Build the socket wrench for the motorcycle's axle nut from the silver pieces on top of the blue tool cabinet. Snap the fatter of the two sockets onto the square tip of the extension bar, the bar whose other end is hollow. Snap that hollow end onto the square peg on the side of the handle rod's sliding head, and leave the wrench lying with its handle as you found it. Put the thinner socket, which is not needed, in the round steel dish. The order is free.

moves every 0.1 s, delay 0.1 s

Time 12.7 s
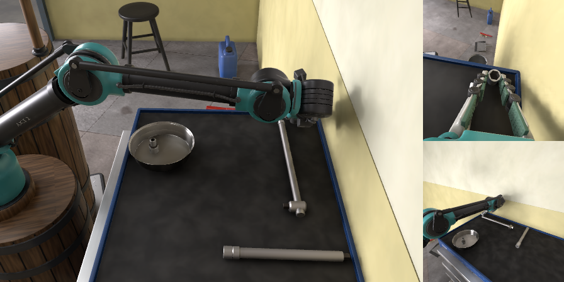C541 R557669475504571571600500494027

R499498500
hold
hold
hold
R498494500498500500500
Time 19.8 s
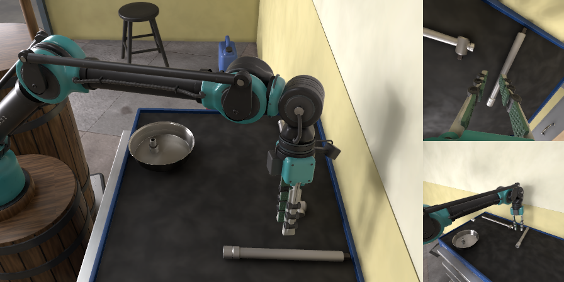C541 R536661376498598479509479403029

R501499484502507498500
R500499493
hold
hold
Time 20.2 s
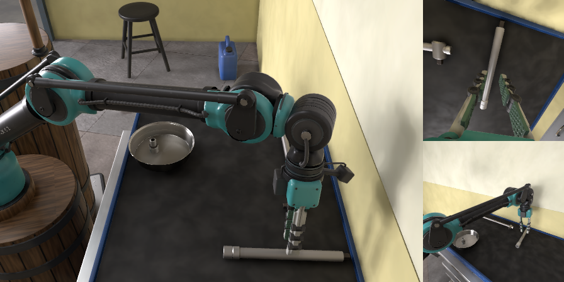C541 R537661367499599483497483401029

R498498501
hold
R499499501
R499503501
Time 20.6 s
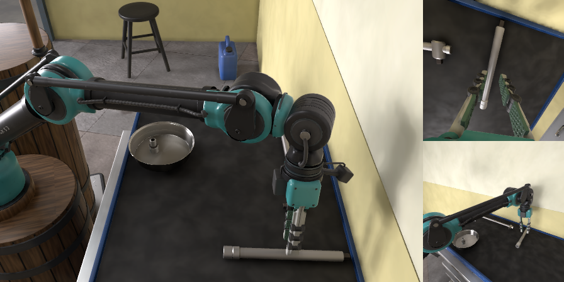C541 R537661367499599483498483401029

R499508501
R498513500
R498515500
R498513501
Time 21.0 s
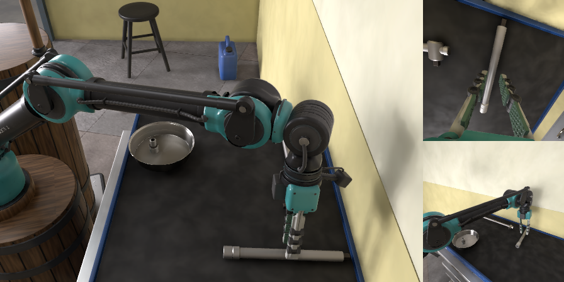C541 R537665367499599483498483401029

R499509501
R499504501
R499501500
hold
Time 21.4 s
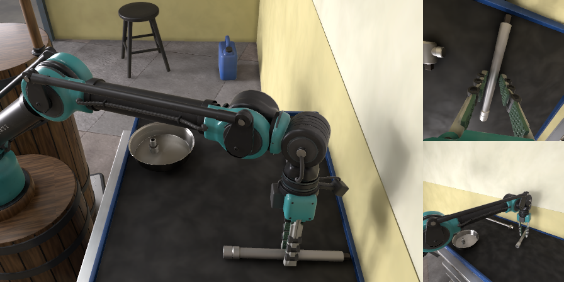C541 R537671367499599483498483402029

R499498500500500499471
R499498501
hold
hold
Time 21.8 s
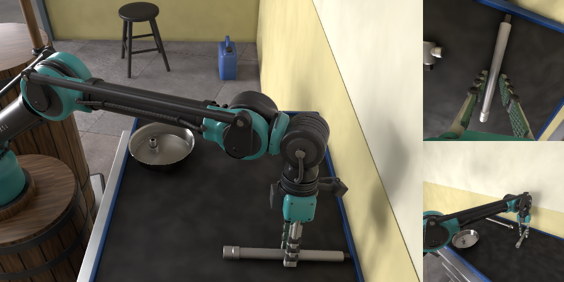C541 R537671367500599483498483401027

hold
hold
hold
hold
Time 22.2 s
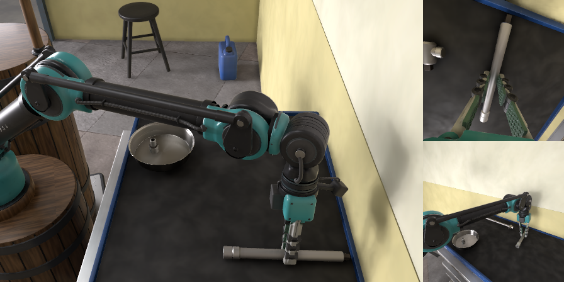C541 R537671367500599483498483401019

hold
hold
R498498501
hold
hold
R499497501
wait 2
R498493501
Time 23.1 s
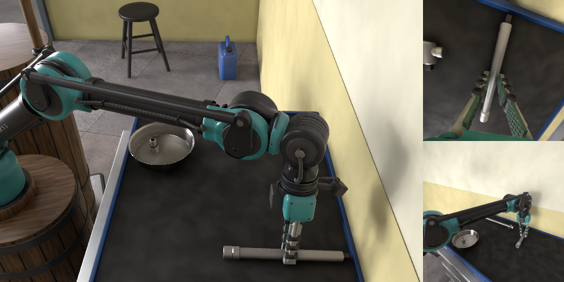C541 R537671367500599483498483401019

R497488502500499501500
R494480504500496502500
R493473509499493503500
R492472519499489505500
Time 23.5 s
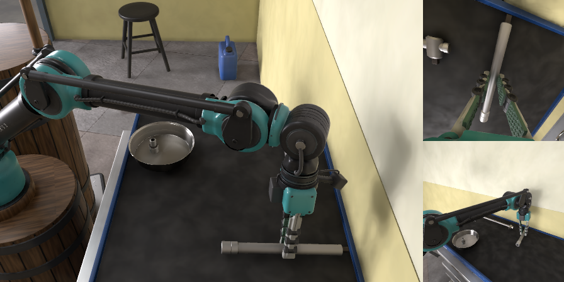C541 R536666368498599483502483401019

R491475530499485508500
R490479541500481510500
R490483548501478510500
R490485551501477511500
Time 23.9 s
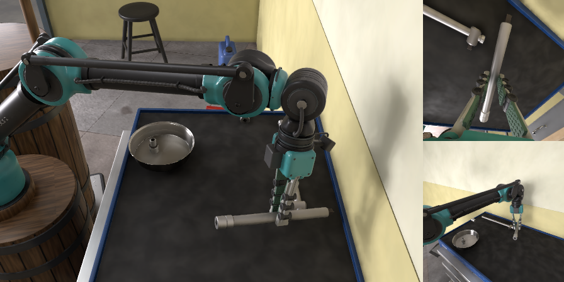C541 R532656383491598481529484406019

R489487552502477512500
R489489552502477512500
R490491552503477512500
R490495553504477513500
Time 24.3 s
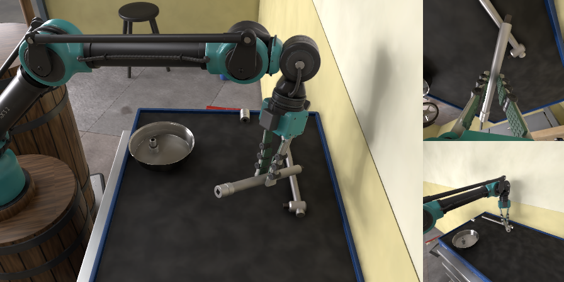C541 R527652405482596478563494423019

R490499553505477513500
R490501553505477513500
R490502552505477513500
R491504547506479512500
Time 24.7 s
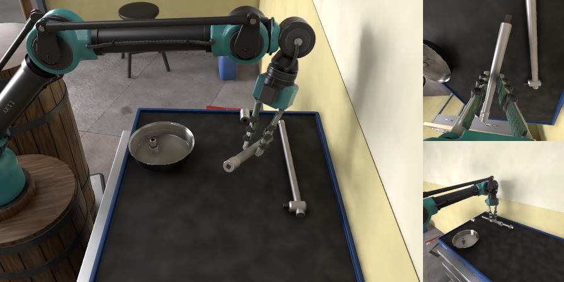C541 R523653429471593475586513451019

R492507540506482511500
R494510528504487508500
R497511516503492505500
R498509507502495503500
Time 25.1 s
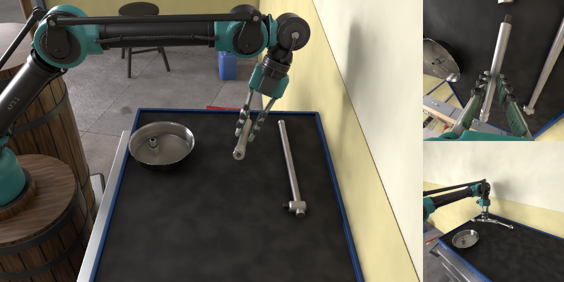C541 R520658444465590474592529475019

R499505502
R499501500
hold
R499497500
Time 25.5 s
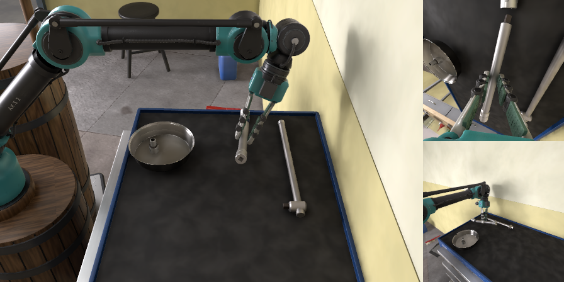C541 R519661445464590474593531478019

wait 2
R499498502
R499498504
R499498505499499500500
R499498505
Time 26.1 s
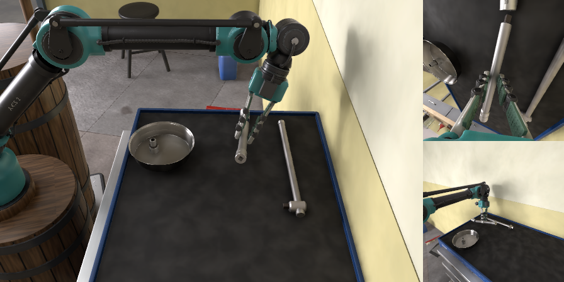C541 R519661446464590474593531478019

R499498505500500499500
R498497504
R497496502
R497495502
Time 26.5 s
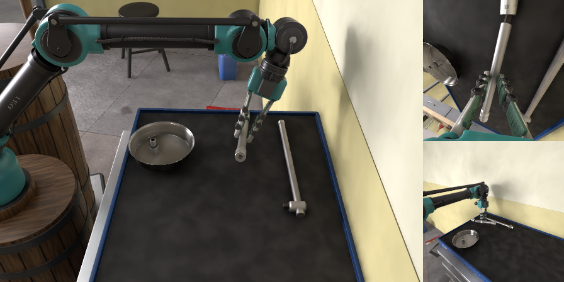C541 R519661447465590474593530478019

R497495501
R497495501
hold
R499496501
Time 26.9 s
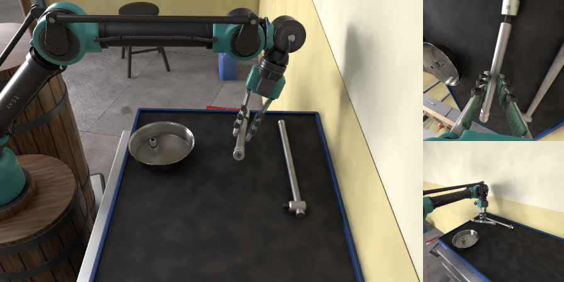C541 R518660447465590474593530478019

R500498501502499500500
R500500501503499500500
R500501500504499500500
R500501501504499500500
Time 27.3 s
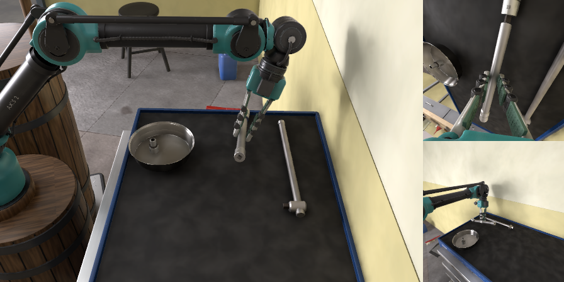C541 R519661448465591476593531480019

R500501500504499500500
R500501501504499500500
R500501501504499500500
R500501501504499500500
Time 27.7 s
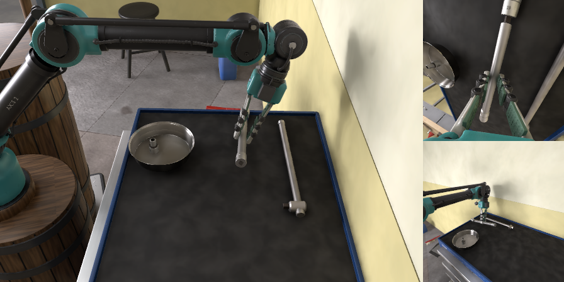C541 R519663448465592482593532484019

R500501501504499500500
R500501502504499499500
R500501502504499499500
R500501502504498500500
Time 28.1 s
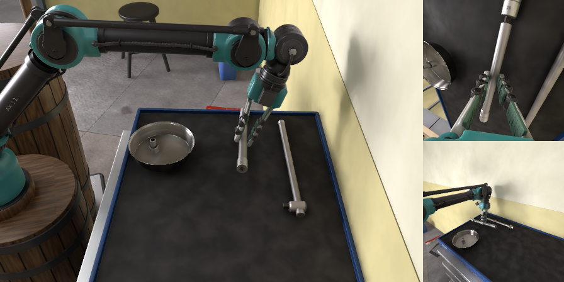C541 R519665447466593486594532487019

R500501502505498500500
R500501502505499500500
R500501501504499500500
R500501500503499500500
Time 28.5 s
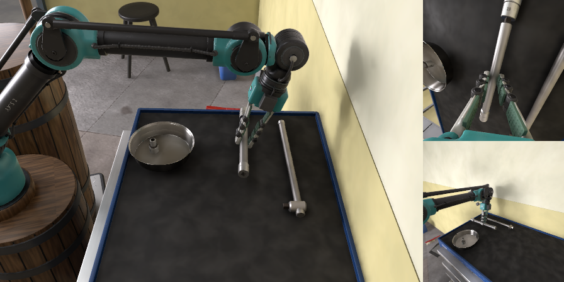C541 R520667447467594493594533491019

R500501500503499500500
R500501500504499500500
R500501500504499500500
R500501500504499500500
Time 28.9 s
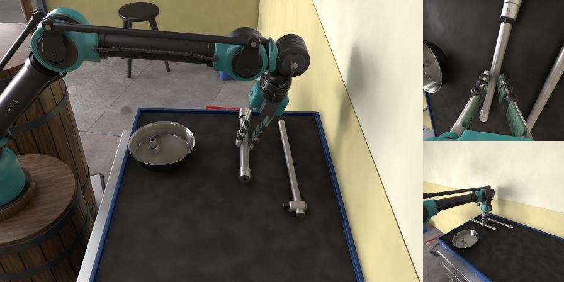C541 R520669447467594498594533495019

R500500500503499500500
R500499500502499500500
hold
hold
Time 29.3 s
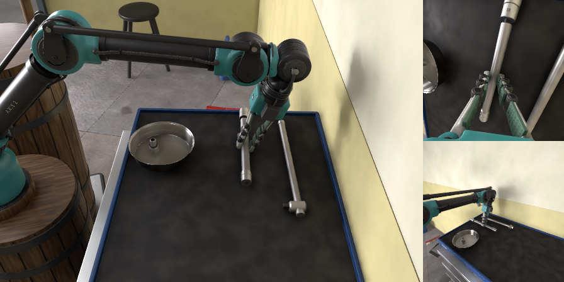C541 R521670447466594501594534497019

hold
R499497501
R499497502
R499497504
R499497505
R499497505
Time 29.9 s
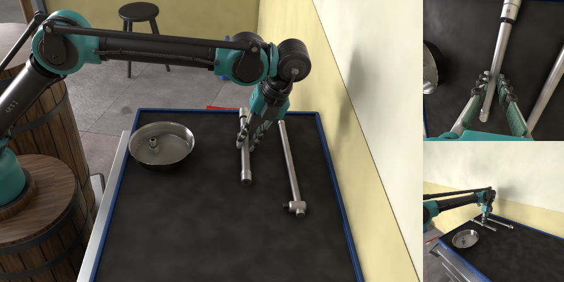C541 R521670448466594501594534498019

R499496505
R499496505
R499497507
hold
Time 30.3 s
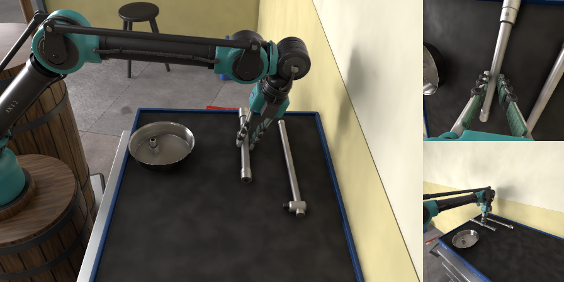C541 R521670449467594501594533497019

R499497508
hold
hold
R499497507
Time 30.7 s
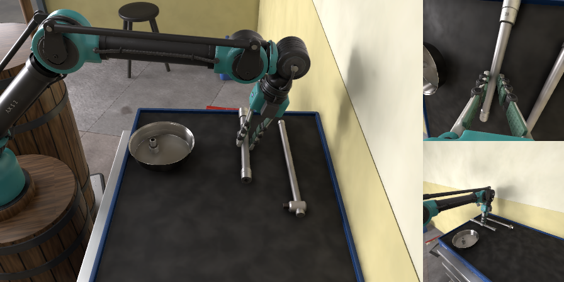C541 R521670449467594500594533497019

R499497505
R499495501502500500500
R498492496502499500500
R497486488504496499500
R496483481504492498500
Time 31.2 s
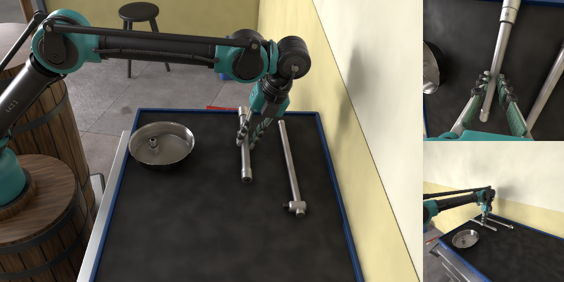C541 R521669448467594502594533500019

R493483477506487497500
R491483474508482496500
R489484472510478495500
R487487470511475495500
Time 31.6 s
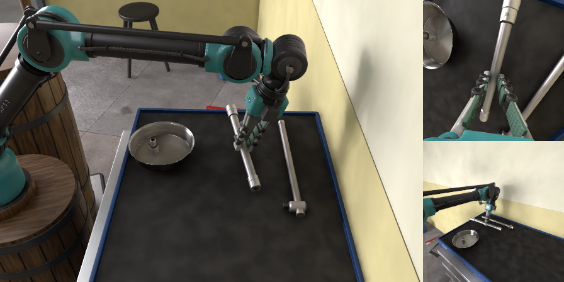C541 R518662437471596505593527525019

R486489470511474494500
R487491470510474494500
R487492470509474493500
R487494470510473493500
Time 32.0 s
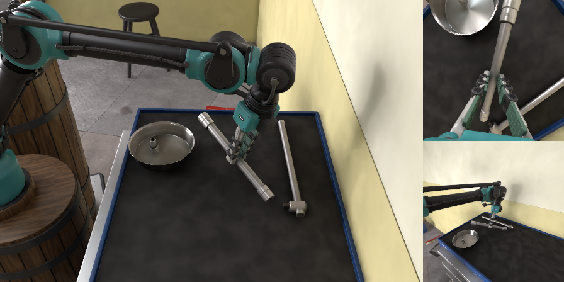C541 R513659423476597511576511564019

R486496470509473492500
R487498470508474492500
R488500474508476493500
R490502478507479494500
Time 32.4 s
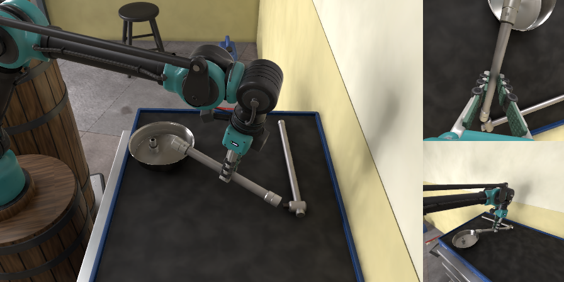C541 R508659410483597517544492590019

R492504485504484495500
R494506491503489496500
R497505495502494498500
R499503498
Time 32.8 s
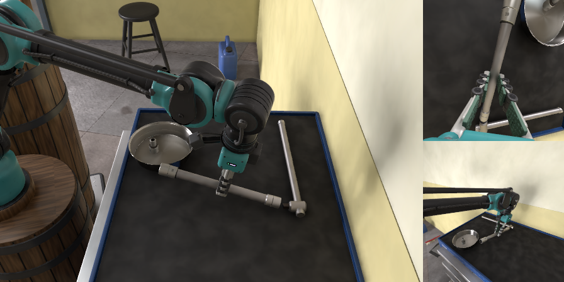C541 R505663403485597520522483596019

R499500501500499500500
hold
hold
hold
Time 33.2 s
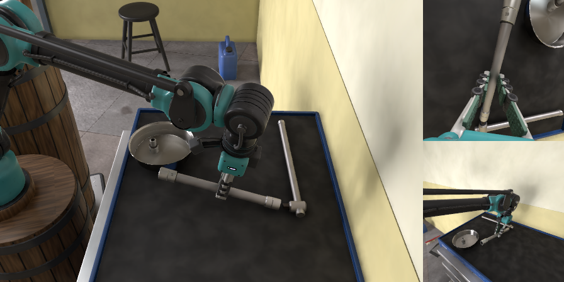C541 R505664403485597520521483596019

R501496501
R503496501501500499500
R503497500
R503497500
R503497500500499500500
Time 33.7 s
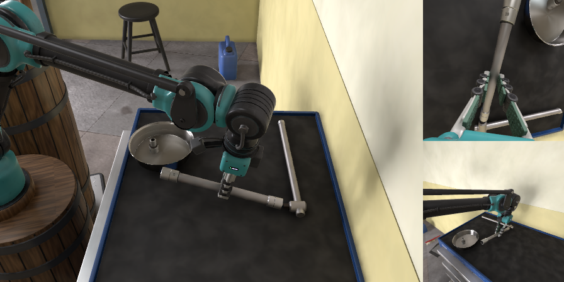C541 R506664403486597521520482596019

R502497499
R501497498
R500498497
R500498497
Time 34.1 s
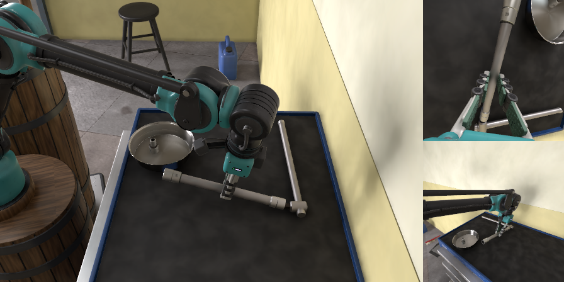C541 R508664403486597521520482596019

R500498498500499500500
R500498499
R500498499
R500499498500499499500
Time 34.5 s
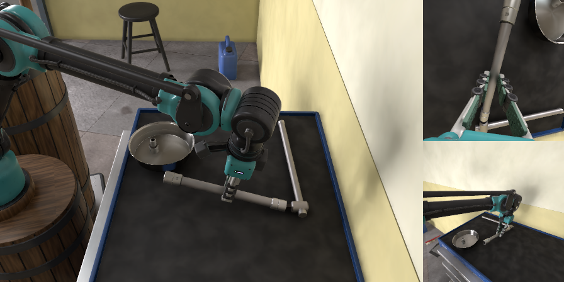C541 R508665402485597521518482597019

R500499497500498498500
R499499497500498498500
R499500497500498497500
R499500497499498497500
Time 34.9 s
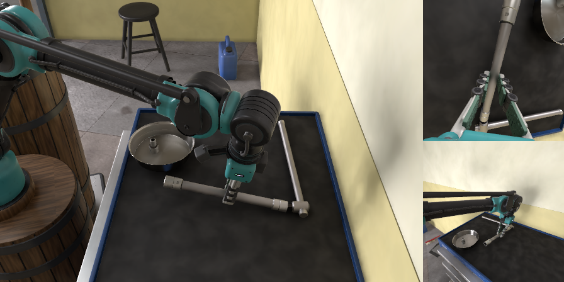C541 R509665401487597521516481597019

R499499497499498498500
R499499497499498498500
R499500497499498497500
R499500497500497497500
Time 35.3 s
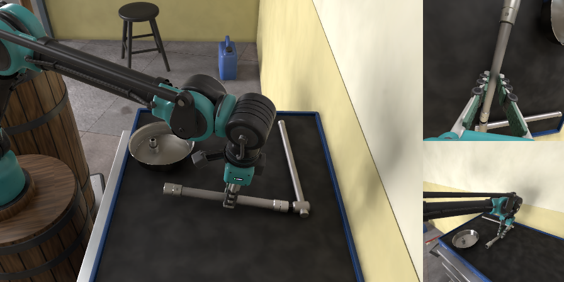C541 R509667399490597520510481598019

R499499497500497497500
R499499497500498497500
R499500497500498497500
R499500497500498497500
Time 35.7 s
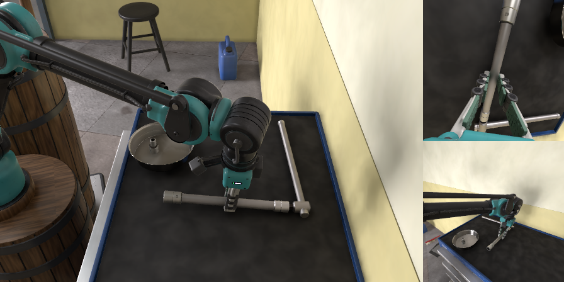C541 R509669398494598520505480598019

R499499498499498497500
R499499498499498497500
R500499498
R501497499500499499500
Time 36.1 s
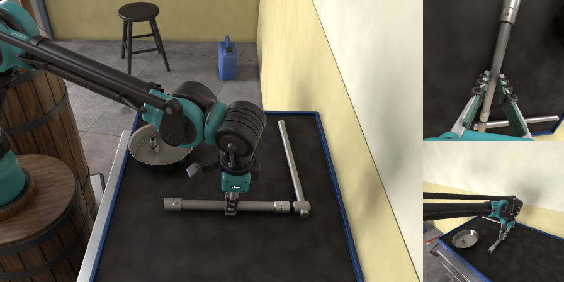C541 R509670396497598520501481598019

R502496500
R501497501500500499500
hold
R498496500
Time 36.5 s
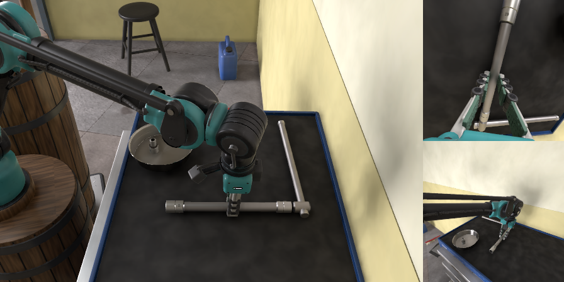C541 R510670396498598520499480598019

hold
hold
R502496501
R505496501
R510496501500501500500
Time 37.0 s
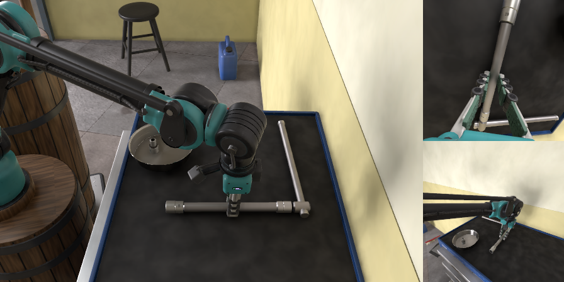C541 R510670396498598520499480598019

R514496501500501499500
R516497501500501499500
R516497501
R516497501499503500500
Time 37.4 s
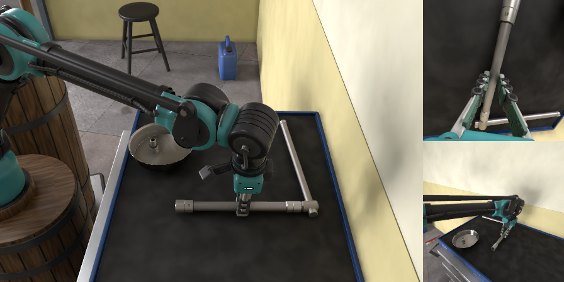C541 R516670396498598521499479598019

R516497501
R515497501499503500500
R514497500
R512497500
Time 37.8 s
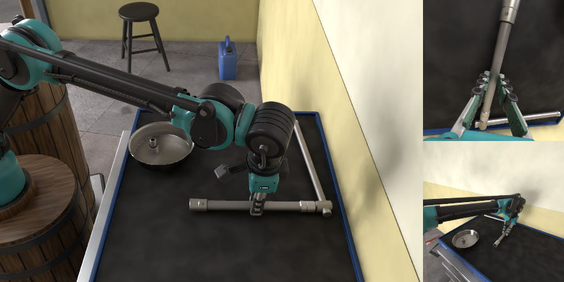C541 R524670397499598520501480598019

R509497500
R507497500
R505497500
R505497499
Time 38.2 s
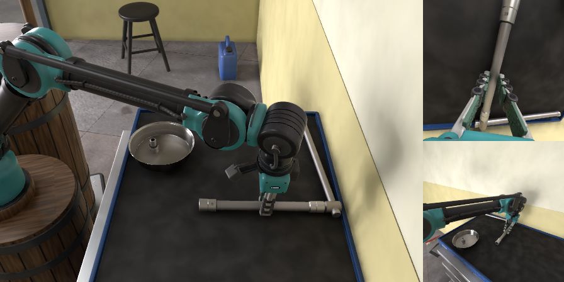C541 R528670397499598520501480598019

R504497498499500499500
R505498497499499499500
R506498497
R506498497499500498500
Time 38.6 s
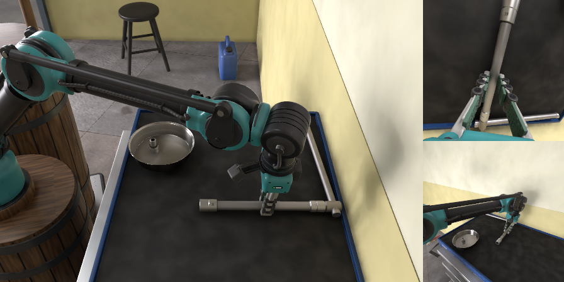C541 R529670396497598520500480598019

R506498497
hold
hold
R503498499
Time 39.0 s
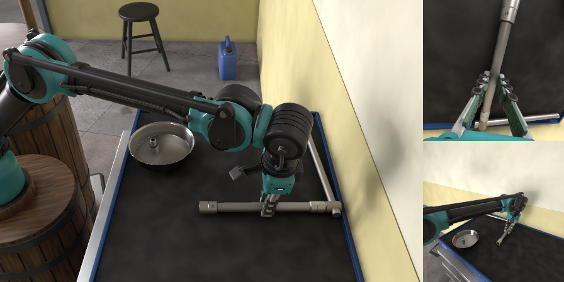C541 R529670396496598520498480598019

R499498500
R492497501
R484496502499502499500
R477496502500502500500
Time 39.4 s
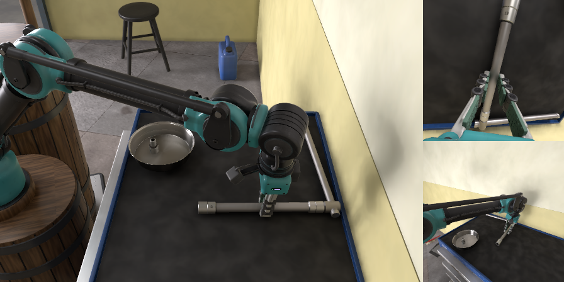C541 R527670396499598520499480598019

R473496502500501500500
R473496503
R474497504500500500500
R477496504500500501500
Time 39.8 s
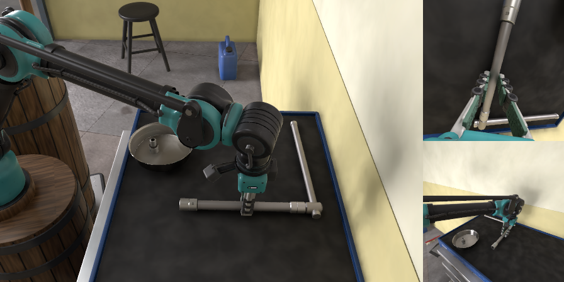C541 R516670397500598520502480598019

R480497503500500501500
R486497502
R490497501
hold
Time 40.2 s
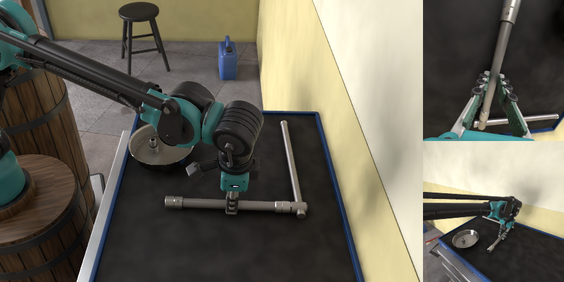C541 R509670398500598520504480598019

hold
hold
R498498501499499500512
hold
hold
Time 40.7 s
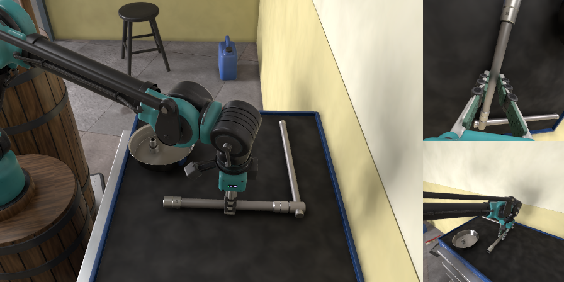C541 R509670398500598520504480598019

R499498501500499501500
hold
hold
R499497500
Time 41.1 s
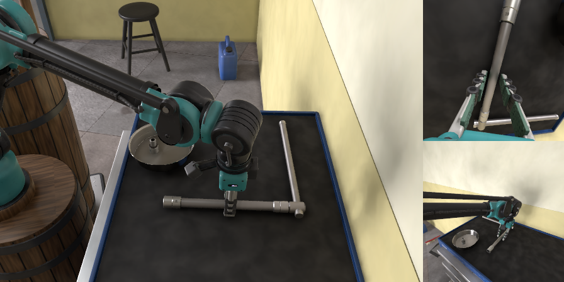C541 R509670398499598520504480598031

R499493500
R498486500
R497478499
R495470499
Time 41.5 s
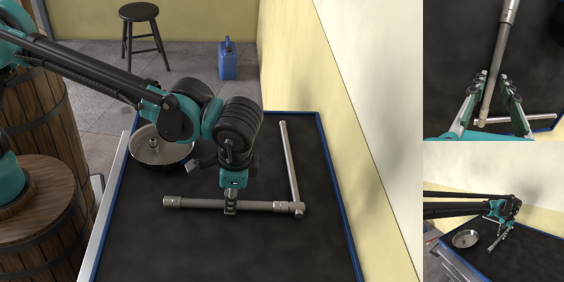C541 R509667398498598520503480598031

R493463500
R491461501
R490462501
R491469501
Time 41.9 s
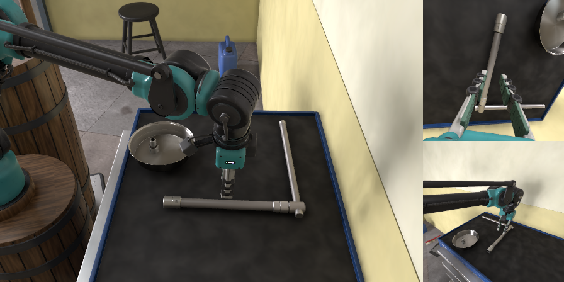C541 R506653397498598520503480598031

R494479501
R496488500
R497494500
hold
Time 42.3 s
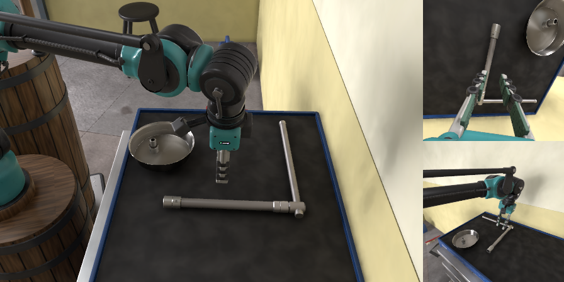C541 R504643398498598520503480598031

hold
hold
hold
hold
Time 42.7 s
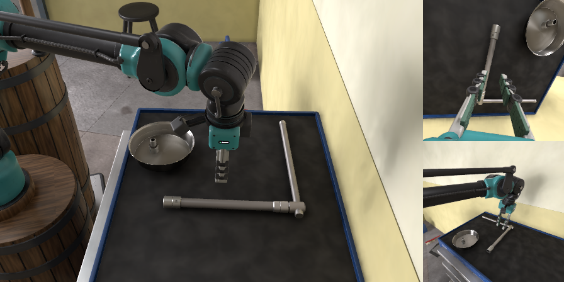C541 R504643397498598520503480598031

hold
hold
hold
hold
